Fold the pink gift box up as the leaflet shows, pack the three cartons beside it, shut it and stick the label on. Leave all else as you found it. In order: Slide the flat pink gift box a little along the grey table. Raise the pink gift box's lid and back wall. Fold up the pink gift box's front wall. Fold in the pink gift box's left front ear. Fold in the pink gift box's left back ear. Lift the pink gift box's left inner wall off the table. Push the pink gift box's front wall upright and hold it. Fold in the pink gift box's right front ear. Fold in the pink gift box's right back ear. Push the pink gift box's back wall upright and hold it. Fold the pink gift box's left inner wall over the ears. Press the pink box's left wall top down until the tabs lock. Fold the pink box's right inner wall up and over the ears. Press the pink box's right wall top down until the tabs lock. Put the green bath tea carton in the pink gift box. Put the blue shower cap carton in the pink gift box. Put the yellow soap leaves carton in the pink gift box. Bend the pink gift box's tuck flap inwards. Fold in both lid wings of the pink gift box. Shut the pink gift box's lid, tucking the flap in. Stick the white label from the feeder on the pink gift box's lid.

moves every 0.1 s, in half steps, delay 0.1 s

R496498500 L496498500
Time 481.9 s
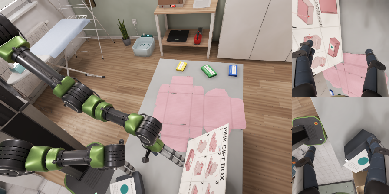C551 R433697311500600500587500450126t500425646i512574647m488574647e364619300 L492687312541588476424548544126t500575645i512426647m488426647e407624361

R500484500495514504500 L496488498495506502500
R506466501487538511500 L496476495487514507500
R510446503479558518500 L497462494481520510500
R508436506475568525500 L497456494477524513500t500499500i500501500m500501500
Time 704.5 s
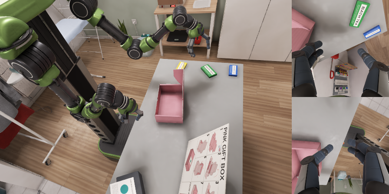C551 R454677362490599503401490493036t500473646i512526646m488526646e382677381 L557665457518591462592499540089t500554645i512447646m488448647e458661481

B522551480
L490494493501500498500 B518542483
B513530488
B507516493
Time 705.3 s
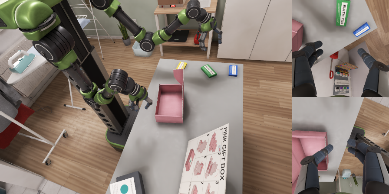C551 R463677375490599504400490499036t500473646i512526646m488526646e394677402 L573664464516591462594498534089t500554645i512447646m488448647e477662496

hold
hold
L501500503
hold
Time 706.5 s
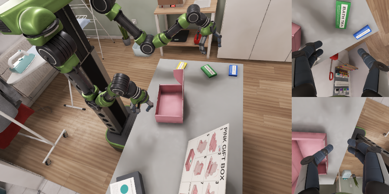C551 R464684376490599504401490499036t500473646i512526646m488526646e394683402 L573672465516591462594498534089t500554645i512447646m488448647e477667496

R497556501e499554502 L497554501e500554500
R497550501e503554499 L497550501e503552499
R497550501e503554499 L497550501e503552499
R497546501e506552497 L497546501e503550499
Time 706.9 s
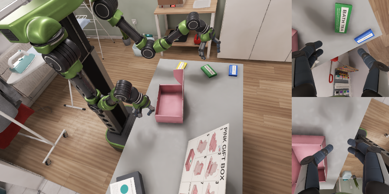C551 R464694376490599504401490499036t500473646i512526646m488526646e393692402 L573682464516591461594498534089t500554645i512447646m488448647e477677497

R498536499e513550493 L497536501e508546497
hold
hold
hold
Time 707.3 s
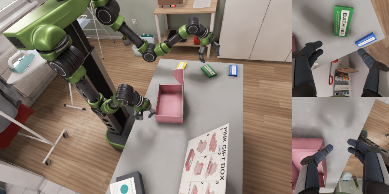C551 R464700376490599504400490499036t500473646i512526646m488526646e395701402 L573688464516591461594498534089t500554645i512447646m488448647e477685496

hold
hold
hold
L499508497521500507500
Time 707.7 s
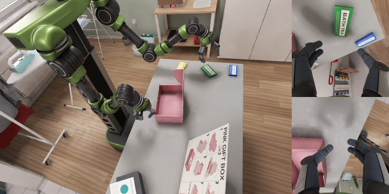C551 R464700376490599504400490499036t500473646i512526646m488526646e395701402 L573688465516591461594498534089t500554645i512447646m488448647e477685496

L502518496540500514500
L500544496553500519500
L500566496551500520500
L496558498536500514500
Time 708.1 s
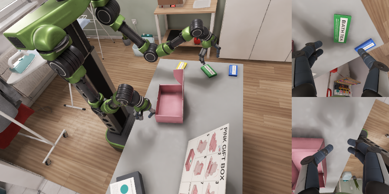C551 R464700376490599504401490499036t500473646i512526646m488526646e395701402 L574693464508598482594498534089t500554645i512447646m488448647e481682492

hold
L496508503506500501500
hold
hold
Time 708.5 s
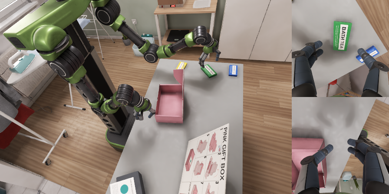C551 R464700376490599504400490499036t500473646i512526646m488526646e395701402 L573699465504600493594499534089t500554645i512447646m488448647e481681489

hold
hold
hold
L500500500
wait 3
L501538503505500503500t500499500i500501500
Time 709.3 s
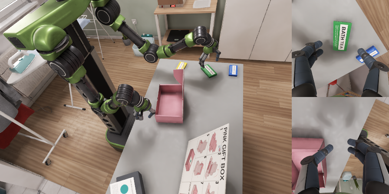C551 R464700376490599504400490499036t500473646i512526646m488526646e395701402 L573699464504600494594499533089t500554645i512447646m488448647e481681489

L500572504509500505500t500495500i500504500m500504500
L500586504511500506500t500497500m500503500
L499570502507500504500t500495500i500504500m500504500
L500548500505500503500t500487500i500511500m500510500
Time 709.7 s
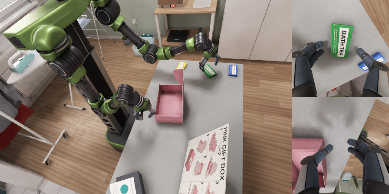C551 R464700376490599504400490499036t500473646i512526646m488526646e395701402 L574710465501600498594500533084t500551645i512451646m488450647e480682489

L498536499t500495500i500505500m500505500
L498528499t500496500i500505500m500505500
L497522501t500495500i500504500m500504500
L497514501t500499500i500501500m500502500
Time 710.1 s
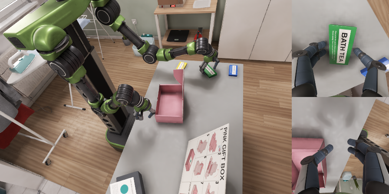C551 R464700376490599504400490499036t500473646i512526646m488526646e395701402 L574716465500600500594500533070t500544646i512457646m488456647e479682489

Lt500501500m500501500
hold
Lt500502500
hold
Lm500499500
Lt500492500i500508500m500508500
Lt500499500i500501500m500501500
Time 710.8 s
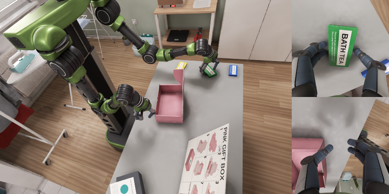C551 R464700376490599504400490499036t500473646i512526646m488526646e395701402 L574718465500600500594500533068t500544646i512458646m488458647e478683489

Lt500495500i500504500m500504500
Lt500492498i500507499m500507499
Lt500490498i500508499m500508499
Lt500491498i500508499m500508499
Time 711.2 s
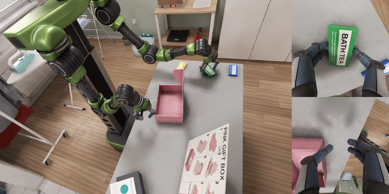C551 R464700376490599504400490499036t500473646i512526646m488526646e395701402 L574718465500600500594500533058t500538645i512463646m488462647e478683489

Lt500492499i500508499m500508499
hold
hold
Lt500492499
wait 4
L497498501
hold
hold
L497480501
L497460501
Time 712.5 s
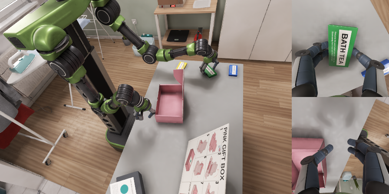C551 R464700376490599504401490499036t500473646i512526646m488526646e395701402 L574718465500600500594500533053t500536645i512465646m488465646e478683489

L496432500499500497500
L491410500498500495500
L473386495495502493500
L451370490490502493500
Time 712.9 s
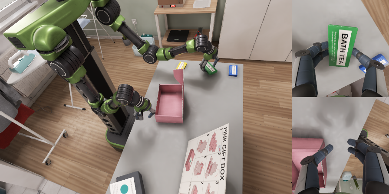C551 R464700376490599504401490499036t500473646i512526646m488526646e395701402 L573709465501600499594499534053t500536645i512465646m488465646e479682488

L422372484486506493500
L398382478482510491500
L380398475481516490500
L368410471481520490500
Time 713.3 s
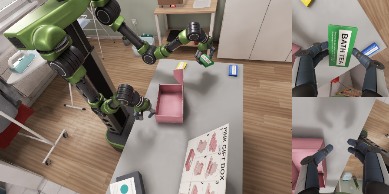C551 R464700376490599504401490499036t500473646i512526646m488526646e395701402 L563687462507599492595496531053t500536645i512465646m488465646e477683488

L364420467484528487500
L364426462488534485500
L375436459492538485500
L386444454497542485500
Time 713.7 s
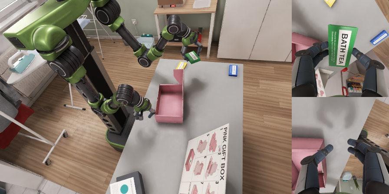C551 R464700376490599504401490499036t500473646i512526646m488526646e395701402 L541673457513597481598490518053t500536645i512465646m488465646e469688487

L404456450499542484500
L416462445501542485500
L428470440502540488500
L434472432503538490500
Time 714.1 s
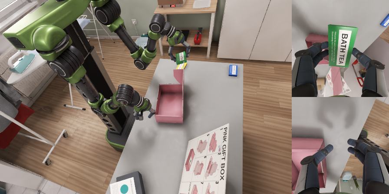C551 R464700375490599504401490499036t500473646i512526646m488526646e395701402 L525665449517596477598482497053t500536645i512465646m488465646e462690485

L438476425504536493500
L438478420503532495500
L442486417502526496500
L444494417500520500500
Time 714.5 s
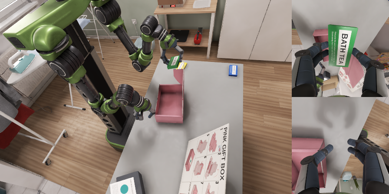C551 R464700375490599504401490499036t500473646i512526646m488526646e395701402 L513660435518595475593476473053t500536645i512465646m488465646e460690478

L454506415502512505500
L461518416503504511500
L471532422504494514500
L476542429506488514500
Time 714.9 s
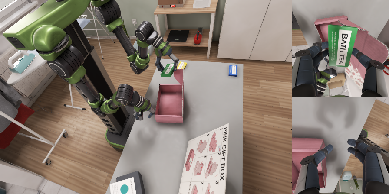C551 R464700375490599504400490499036t500473646i512526646m488526646e395701402 L505661421513596475591478464053t500536645i512465646m488465646e456688471

L485550442507486513500
R498498504 L490552454508486511500
L496552464507486508500
L497554471508486506500
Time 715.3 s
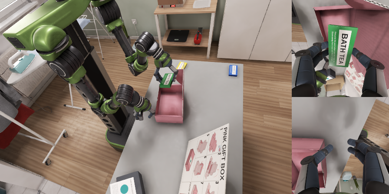C551 R464700375490599504400490499036t500473646i512526646m488526646e395701402 L502668411508597479594486469053t500536645i512465646m488465646e453687468

L499556477508488506500
L500560479509488505500
L500582478511488506500
L502602479515488506500
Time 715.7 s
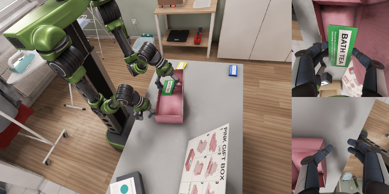C551 R464700376490599504400490499036t500473646i512526646m488526646e395701402 L502679405505599485597492477053t500536645i512465646m488465646e451688468

L501584485
hold
L498512499
hold
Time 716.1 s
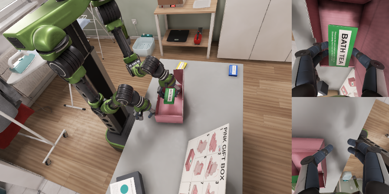C551 R464700375490599504400490499036t500473646i512526646m488526646e395701402 L502693402502600492598496482053t500536645i512465646m488465646e449689469

hold
L500528500504498502500
L501560498507498504500
L500586500512498504500
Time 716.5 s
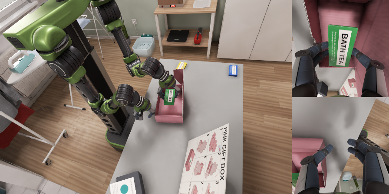C551 R464700376490599504400490499036t500473646i512526646m488526646e395701402 L502695401502600493598497482053t500536645i512465646m488465646e449689470

L499590502510498503500
L498582504508498502500
L498568504506500501500
L499550502
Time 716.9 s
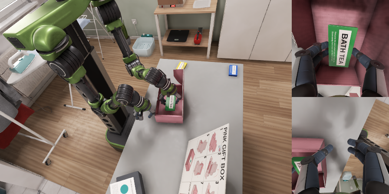C551 R464700376490599504400490499036t500473646i512526646m488526646e395701402 L502710401500600499599500483053t500536645i512465646m488465646e447691472

L499536502
L499520502
hold
hold
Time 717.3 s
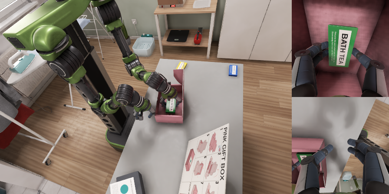C551 R464700376490599504400490499036t500473646i512526646m488526646e395701402 L502717401500600501599500483053t500536645i512465646m488465646e446692474

hold
Lt500494500i500506500m500505500
Lt500498500i500502500m500502500
Lt500501500i500499500m500499500
Lt500502500i500498500m500498500
Lt500503500i500496500m500496500
Lt500503500
Lm500497500
Lt500502500i500498500
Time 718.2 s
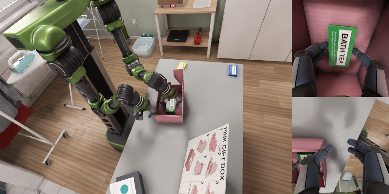C551 R464700376490599504400490499036t500473646i512526646m488526646e395701402 L502717402500600500599500483061t500539645i512462646m488462647e445692474

hold
Lm500499500
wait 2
L499476502t500501500i500499500m500499500
L497452501499500497500
L497428501495498497500
L495420502493500496500t500502500i500498500m500498500
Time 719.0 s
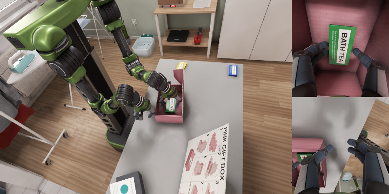C551 R464700376490599504400490499036t500473646i512526646m488526646e395701402 L502713401500600500599500483064t500541645i512460646m488460647e446692473

L493426505491500500500
L491436504493500501500i500498500
L491444504492500503500
L491446504492500503500t500501500m500499500
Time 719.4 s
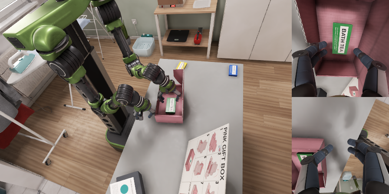C551 R464700376490599504400490499036t500473646i512526646m488526646e395701402 L501701401501600496599498483067t500543645i512459646m488458647e447691471

L491446504491500504500i500499500
L490444506488500505500t500502500i500498500m500498500
L490440506486500504500
L492436507485500503500i500498500m500498500
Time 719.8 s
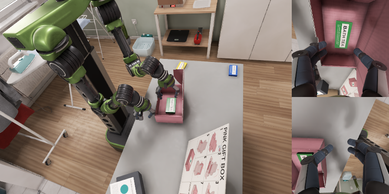C551 R464700376490599504400490499036t500473646i512526646m488526646e395701402 L500692402499600490599499483069t500544645i512458646m488458647e449689469

L491430509482500504500
L493422510478500502500t500502500i500498500m500498500
L493414512472500501500
L497408514467500498500t500503500i500497500m500497500
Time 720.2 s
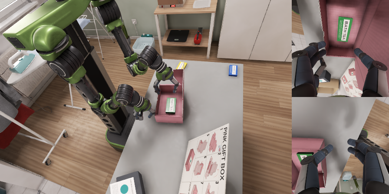C551 R464700376490599504400490499036t500473646i512526646m488526646e395701402 L499681402497598480599499483072t500545645i512456646m488456647e451688468

L502404517462498496500i500498500m500498500
L508400520460494495500t500503500i500497500m500497500
L513400523457490496500
L518402525454484498500t500503500i500497500m500497500
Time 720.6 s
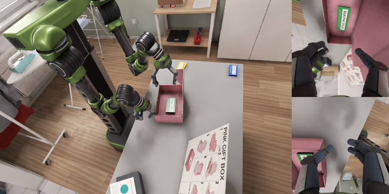C551 R464700376490599504400490499036t500473646i512526646m488526646e395701402 L499667404499593463599495484076t500547645i512454646m488454647e455687468

L528408528450480501500
L539414529449474507500t500503500i500497500m500497500
L553428532449466516500
L564442533449460525500t500503500i500497500m500497500
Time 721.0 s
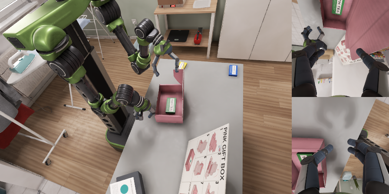C551 R464700376490599504400490499036t500473646i512526646m488526646e395701402 L504648408505577436600492498082t500550645i512451646m488451647e460686470

L573464534450456535500
L580482533454454541500t500503500i500497500m500497500
L583498532457454547500
L577506529461456548500m500498500
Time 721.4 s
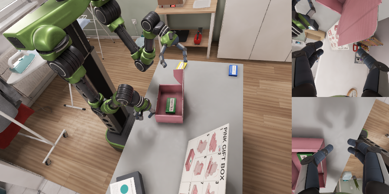C551 R464700376490599504400490499036t500473646i512526646m488526646e395701402 L516640413511557419597513523088t500553645i512448647m488448647e466685476

L554506522473470533500
L527504512486484518500
hold
hold
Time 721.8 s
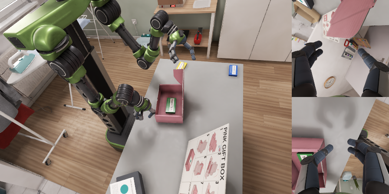C551 R464700376490599504400490499036t500473646i512526646m488526646e395701402 L527641416517545412585538536091t500555645i512447647m488447647e469686480

hold
hold
hold
L526506511486486518500t500501500i500498500m500498500
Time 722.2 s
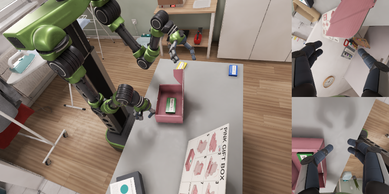C551 R464700376490599504400490499036t500473646i512526646m488526646e395701402 L527641416517545412585539536091t500555645i512447647m488447647e469686480

L553514519475470534500t500503500i500497500m500497500
L575524528465460549500
L582528529463456553500t500503500i500497500m500497500
L583530532462456555500
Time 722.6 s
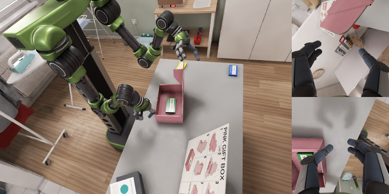C551 R464700376490599504400490499036t500473646i512526646m488526646e395701402 L536643419524536410569559542095t500557645i512445647m488444647e470686483

L581532531462456555500t500502500i500498500m500498500
L580534533464456556500i500498500
L578534532464454556500t500502500i500498500m500498500
L578536532467454555500i500498500
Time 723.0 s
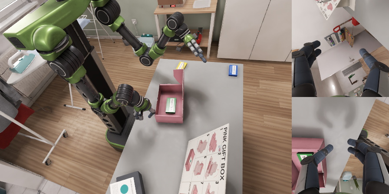C551 R464700376490599504400490499036t500473646i512526646m488526646e395701402 L550649424537526411534586539099t500559645i512442647m488442647e473686488

L578538532467454555500t500503500i500497500m500497500
L575538533467454555500i500498500
L574538535467454555500t500503500i500498500m500497500
L574538535468452556500
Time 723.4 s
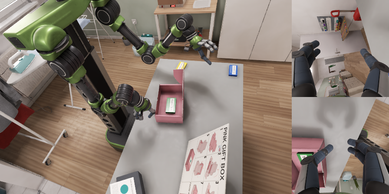C551 R464700376490599504400490499036t500473646i512526646m488526646e395701402 L564656430552523418495597524104t500561645i512440647m488440647e476685491

L574540536470452557500t500502500i500498500m500498500
L572542535470452557500i500498500
L571542537471452555500t500502500i500497500m500498500
L568544538471450555500
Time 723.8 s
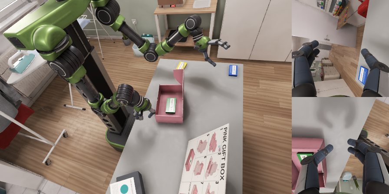C551 R464700376490599504400490499036t500473646i512526646m488526646e395701402 L577663436565529430459591500108t500563645i512438647m488438647e481682493

L568542538474450554500t500502501i500497500m500497500
L565544539474450554500
L565544539474450554500t500502500i500498500m500498500
L564548538474448554500
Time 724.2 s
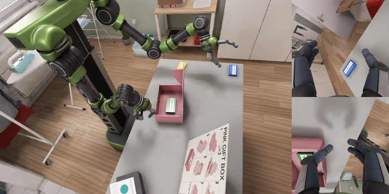C551 R464700376490599504400490499036t500473646i512526646m488526646e395701402 L590671443572541445437572471114t500566646i512435647m488435647e486678495

L561548539476446555500t500503500i500498500m500498500
L557550537477446553500t500502500
L555554538477446553500t500503500i500497500m500497500
L552562539478444551500
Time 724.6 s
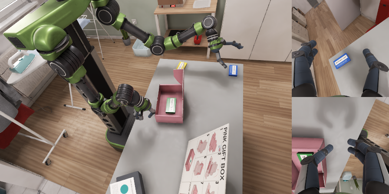C551 R464700376490599504400490499036t500473646i512526646m488526646e395701402 L599679449572556458431547445118t500568646i512433647m488433647e493672496

L550570538478444550500t500502500i500498500m500498500
L546584533479444548500
L539592529483448545500
L525570522488462532500
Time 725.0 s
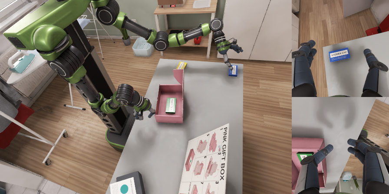C551 R464700376490599504400490499036t500473646i512526646m488526646e395701402 L609693456562574474447515417123t500571646i512430647m488430647e499665497

L510536512
hold
hold
L496498498
